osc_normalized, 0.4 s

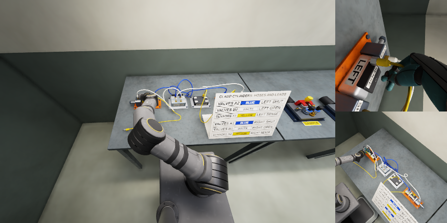R 581 280 948, 68 -21 -70, 35 94 5, 0, tips 13 48 101, 21 40 105, 4 30 100. Base. Camera 13 156 1544, 59 -3 -81, -6 -100 0

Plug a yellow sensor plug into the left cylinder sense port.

[-0.262, 0.060, -0.070, 0.349, 0.396, -0.201, 1.00, 0.000, 0.000, 0.000, 0.000, 0.000, 0.000, 0.000, 0.000, 0.000, 0.000, 0.000, 0.000]
